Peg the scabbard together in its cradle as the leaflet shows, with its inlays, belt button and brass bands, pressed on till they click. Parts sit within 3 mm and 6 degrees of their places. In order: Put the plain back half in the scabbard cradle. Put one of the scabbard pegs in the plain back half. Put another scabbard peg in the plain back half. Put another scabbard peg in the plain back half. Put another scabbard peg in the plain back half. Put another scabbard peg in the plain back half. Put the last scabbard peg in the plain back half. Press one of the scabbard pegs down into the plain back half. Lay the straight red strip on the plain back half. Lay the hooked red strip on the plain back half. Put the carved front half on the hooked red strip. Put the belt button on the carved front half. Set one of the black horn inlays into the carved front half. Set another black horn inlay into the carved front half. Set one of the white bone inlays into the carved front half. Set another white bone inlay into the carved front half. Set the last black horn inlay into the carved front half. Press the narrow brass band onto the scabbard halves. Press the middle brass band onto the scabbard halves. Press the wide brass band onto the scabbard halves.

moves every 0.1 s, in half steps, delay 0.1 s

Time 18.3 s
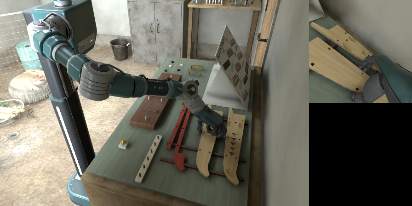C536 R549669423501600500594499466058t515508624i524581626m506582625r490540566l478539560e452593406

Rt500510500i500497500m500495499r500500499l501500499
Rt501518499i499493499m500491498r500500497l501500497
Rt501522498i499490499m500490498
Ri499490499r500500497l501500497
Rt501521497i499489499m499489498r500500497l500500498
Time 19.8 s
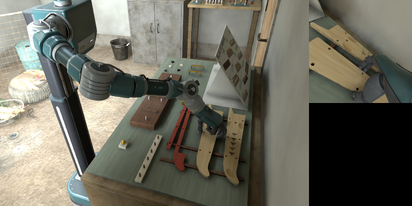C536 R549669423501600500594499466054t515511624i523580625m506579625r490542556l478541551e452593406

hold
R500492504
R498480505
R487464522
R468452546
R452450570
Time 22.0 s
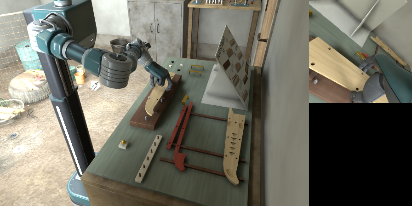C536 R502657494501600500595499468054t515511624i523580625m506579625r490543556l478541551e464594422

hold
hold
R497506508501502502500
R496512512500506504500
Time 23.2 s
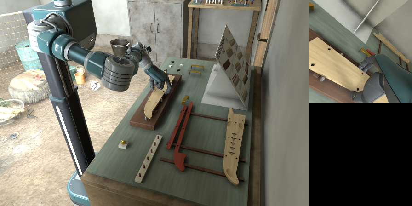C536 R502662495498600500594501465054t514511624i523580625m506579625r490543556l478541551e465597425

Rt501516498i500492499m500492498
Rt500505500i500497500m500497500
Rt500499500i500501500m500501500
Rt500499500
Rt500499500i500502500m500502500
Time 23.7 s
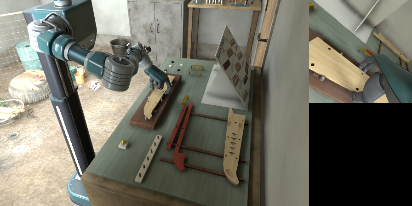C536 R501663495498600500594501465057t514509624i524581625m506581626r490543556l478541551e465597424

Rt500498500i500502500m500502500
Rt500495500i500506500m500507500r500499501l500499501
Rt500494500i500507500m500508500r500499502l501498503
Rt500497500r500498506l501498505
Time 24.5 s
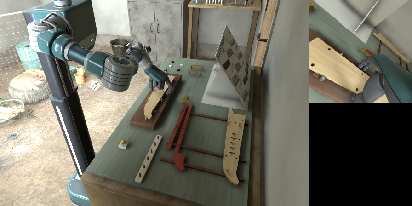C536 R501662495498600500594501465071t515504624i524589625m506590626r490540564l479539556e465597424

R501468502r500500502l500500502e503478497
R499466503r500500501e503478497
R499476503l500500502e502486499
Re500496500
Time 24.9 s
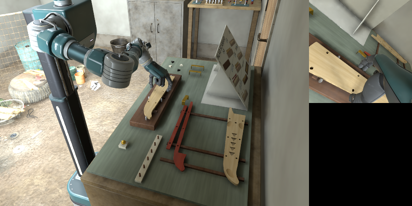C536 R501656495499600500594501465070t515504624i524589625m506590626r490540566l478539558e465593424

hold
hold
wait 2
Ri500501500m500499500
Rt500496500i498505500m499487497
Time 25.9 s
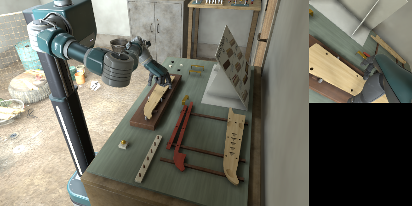C536 R501656495498600500594501465068t515491624i517602625m505546589r490540566l478539559e465593424

hold
Rm500499494
Rm500500495
R499498503t500505501i499496501
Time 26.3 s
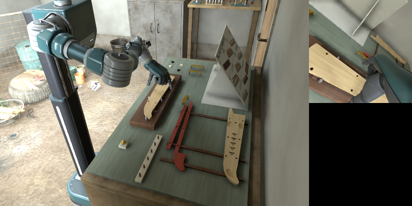C536 R501656495498600500594501465071t515488623i516605624m506543575r490540566l478539559e465593424

R498486490t500511502i499488502
R498470471t500515501i500483497
R494466440t500513497i500486495
R490474412499500498500t500510492i500489488e444470421
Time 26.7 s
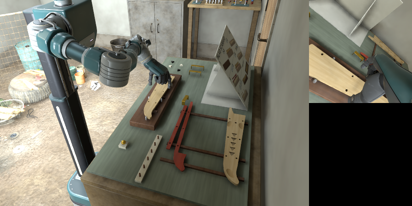C536 R501650487499600500594501465045t515505623i515586621m506543574r490540566l478539559e462590418

R488486395t500510485i501489485e427472410
R489496391t500510486i501489489e415480410
R490504390t501511490i501490495e406488416
R491508392500502500500t501512495i501491499e403490426
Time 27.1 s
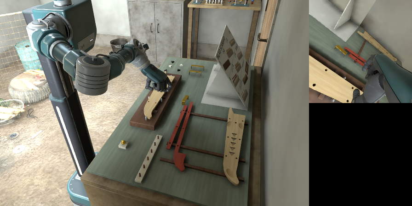C536 R499650466499600500594500465027t516516608i516574608m506543574r490540566l478539559e445586400

R489514393i501488500e403488436
R489518393t502510499i501495500
R491522392499500498500t501507500i501495500
R492528394i501497500
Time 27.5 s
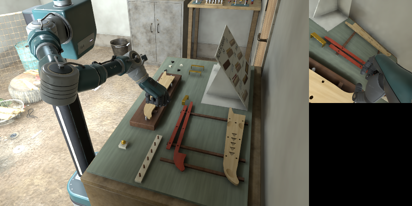C536 R498653443500600500594500465011t518528606i518565608m506543574r490540566l478539559e426584388

R491536398t500499500i500498499e417500472
R491542403502500499500t500500498i501493497m500500499r500500498l501500499e428498480
R492546424t500499500i500499500m500500501r499500500l501500500
R494546451t500501500i500498500m500500501r499500500
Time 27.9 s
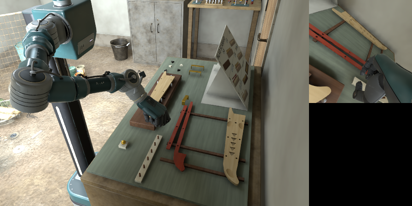C536 R496662423500600501594500465007t517529606i519559607m506543573r490540565l479539559e411585384

R498532477t501507498i501495498m500500498r500500499l500500499
R498514494t500503500i499501500m500501500r501500500l500500501
Rt500500501
Rt500499502i499504502m500500502r500500501l500500501
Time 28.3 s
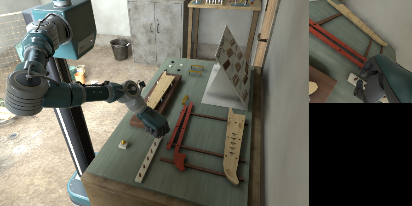C536 R496666420500600501594500465004t518533606i518560607m506544574r490540565l479539560e410586383

R499500503t500500501
R503510501t500501500
R504524500497500499500
R503528501
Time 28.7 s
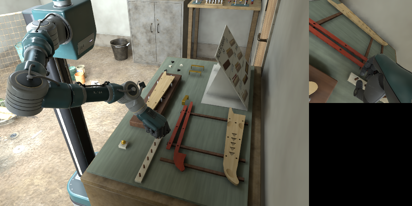C536 R496668420500600500594500465004t518533607i518561608m506543575r490540566l478539560e411588384

R501522502
R499516503
R499514503
R499510503
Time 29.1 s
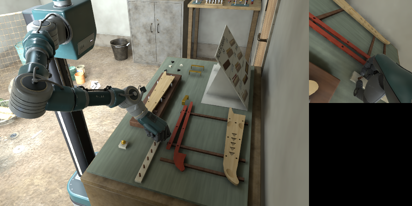C536 R497673420500600500594499465004t518533607i518561608m506543575r490540566l478539560e412590384

hold
hold
R497498503
R497496503t500502500i500498501
Rt500504500i501495500
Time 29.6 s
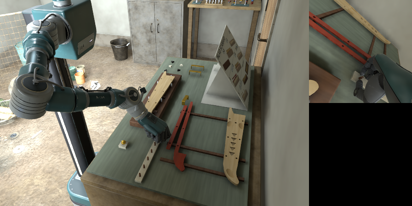C536 R496673420500600500594499465004t518533607i518561608m506543575r490540566l478539560e412590384

R498496501t500504500
Rt500503500i501495500
Ri500495500
Ri499500500
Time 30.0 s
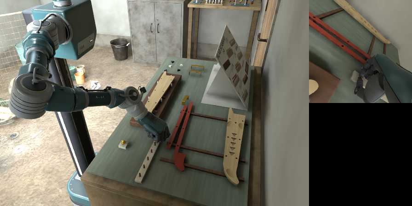C536 R496672419500600499594499465000t518537607i519555609m506543575r490540566l478539560e412590384

Rt500499499i500499499m500500499
Rt500502497i501497497m500500497r500500497l501500498
hold
Rt500503498i500495498m500500497r500500497l501500497
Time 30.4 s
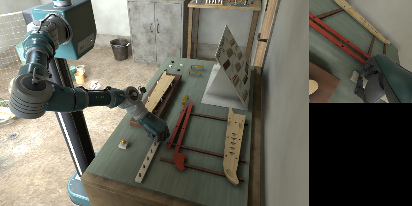C536 R496672419500600499594499465000t518537605i519555607m506543572r490540564l479539558e412590384

Rm500500497r500500497l501500497
Rt500502500m500500497r500500497
Rm500500497r500500497l500500498
R497498503i501496498m500500497r500501497l500500498
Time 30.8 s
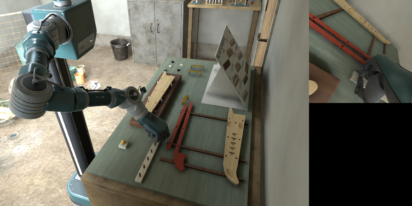C536 R497672419500600499594499465000t518537606i519554608m506543569r490540561l479539555e412590384

R496490501m500500497l500501498
R494480502m500500497
R497464510
R503452525m500501499r499502499l500501499e506480500
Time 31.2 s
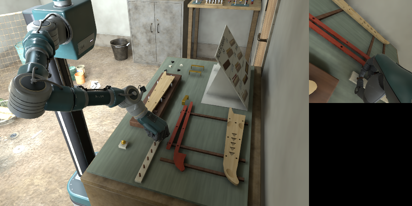C536 R496670419500600499594500465000t518537606i519554608m506544565r490541558l479540553e410588384

R512446555e529480504
R518448585e556486513
R521458605t500503499
R520468610
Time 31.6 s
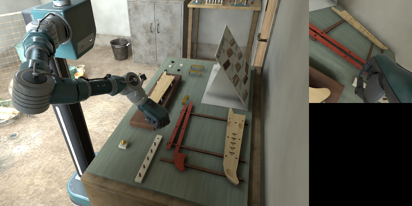C536 R499658435501600500594499465000t517537606i519554608m506544565r490542558l478541553e421585386

R519478613e591504538
R520482614t501503499
R520486614
R523490616
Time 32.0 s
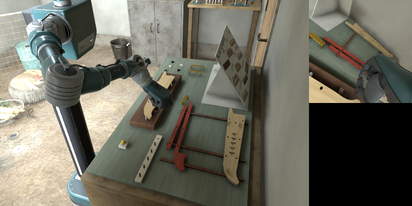C536 R503655455501600500594499465000t517537606i519554608m506544565r490542558l478541553e440587396

R520494614e590512573
R523496616e586510579
R522500614e580510587
R520502614
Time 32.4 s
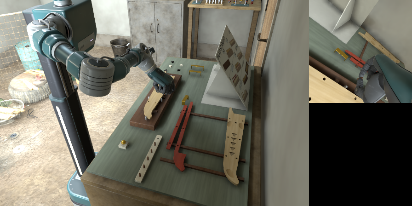C536 R508654481500600500594500465000t518537606i519554608m506544565r490542558l478541553e458590413

R520504614
R520508614
R522512614e548520604
R520516610e540514598
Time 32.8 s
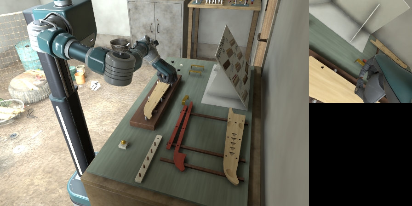C536 R512655501500600500594500465000t518537606i519554608m506544565r490542558l478541553e470595434

R516520588
R511522562e511530556
R505514530502500499500e501524525
Re498514507
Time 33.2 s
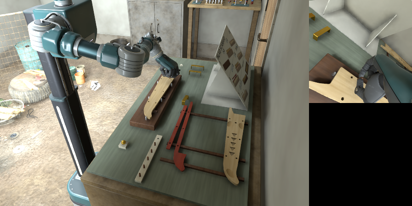C536 R515660518500600500594500465000t518537606i519554608m506544565r490542558l478541553e473599447

R498500501
hold
hold
hold
R503506503e497512503
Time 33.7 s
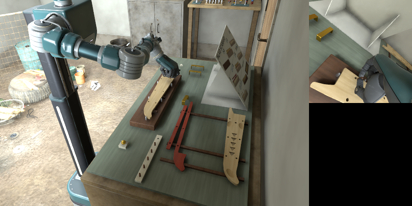C536 R515660518500600500594500465000t518537606i519554608m506544565r490542558l478541553e473600447

R508512503e495520504
R506512504e493524503
R503510501e492524501
R500508500e491524499
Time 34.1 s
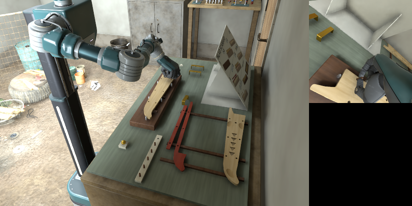C536 R517662519500600500594500465000t518537606i519554608m506544565r490542558l478541553e472604448

R498508501e493522498
Re496514500
hold
hold
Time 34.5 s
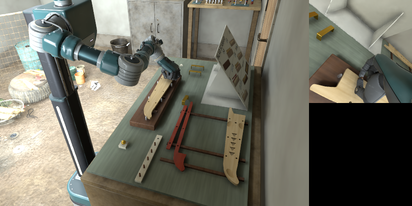C536 R517663518500600500594500465000t518537606i519554608m506544565r490542558l478541553e471607448

hold
Rt500501500i500498499
Rt500499500i500499500
Ri500501500
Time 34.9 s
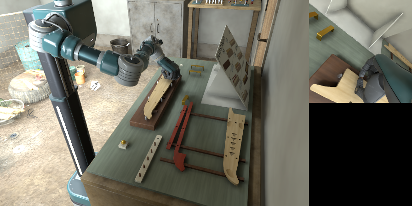C536 R517663518500600500594500465000t518537606i519554608m506544565r490542558l478541553e471607447

R498500501t500498500i500502500
Rt500498500i500503500
Rt500497500i500503500
Rt500497500i499505500m500499502r500500502l500500502
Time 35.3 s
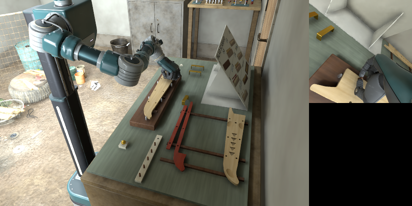C536 R517664518500600500594500465002t518534606i519557608m506544565r490542558l478541553e471607447

Rt500499500i499505500m500499505r500500503l500500503
Rm500500506r500498506l500499503
Rm500500506l500500503
R499492503m500500504r500500502l500500502
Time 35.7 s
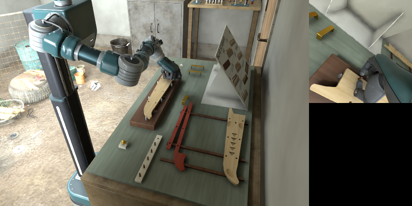C536 R517664518500600500594500465005t517533606i518562608m506544571r490541563l478540556e471607447

R499478503t500499500m500500502r500500502
R496468491m500500502r500500502l501500501
R490468468
R485474439
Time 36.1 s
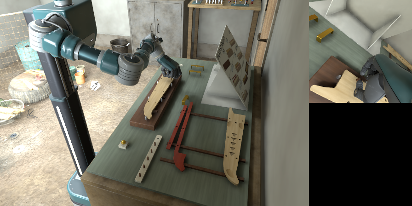C536 R516658516500600500594500465005t517532606i518562608m506543574r490541565l478540558e471605444

R480480413l500499501e474482416
R476486398e463482403
R473490395e453484400
R474494397r500500501l501500501e446484403
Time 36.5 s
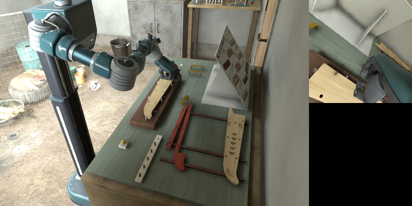C536 R512655496500600501594500465005t517532606i518562608m506543574r490541565l478540559e464602426

R475496396l501500501e438484406
R475498396e431484409
R475498396e425484415
R475500396498498501500e421478421
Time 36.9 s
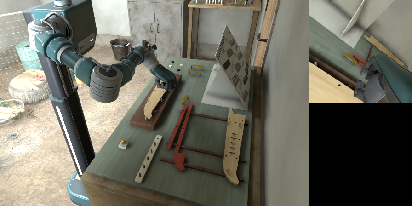C536 R508655477500600501594500465005t517532606i518562608m506543574r490541566l479540559e450599407

R475502396
R475504396
R474506397
R474508397e405478448
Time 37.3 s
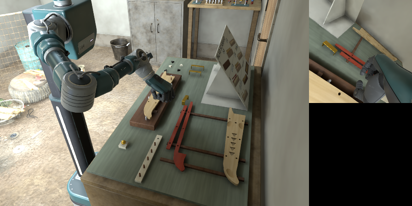C536 R503655454500600500594500466005t517532606i518562608m506543574r490541566l479540559e432595393

R476508398e406478456
R478510397e410478466
R476514398
R474520399
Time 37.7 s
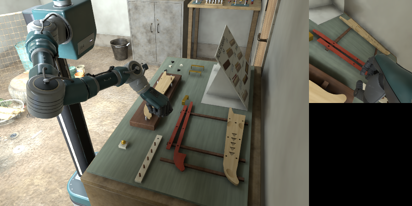C536 R498657432500600500594500466005t517532606i518562608m506543574r490541566l479540559e413591385

R475526400
R481530417
R486534441
R492528469
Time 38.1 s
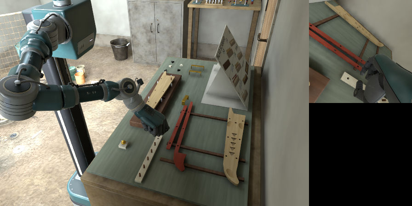C536 R494664412500600500594500466005t517532606i518562608m506543574r490541566l479540559e401590383

R496514489
R498502501500500500500
hold
hold
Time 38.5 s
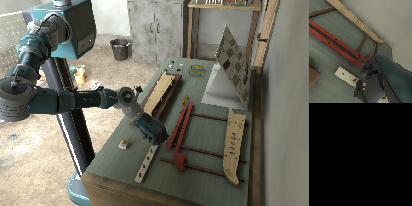C536 R493666410500600500594500466005t517532606i518562608m506543574r490541566l479540559e400590383

R498516505
R496532506500502500500
R496534506
R499524503e507506502
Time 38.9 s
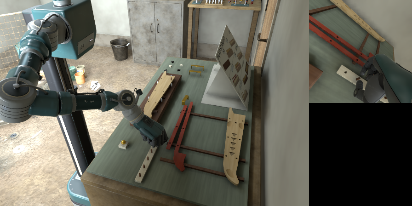C536 R493671411500600500594500465005t517532606i518562608m506543574r490541566l479540559e401592383

R500512504e506498500
hold
hold
Rt500502500i500497499
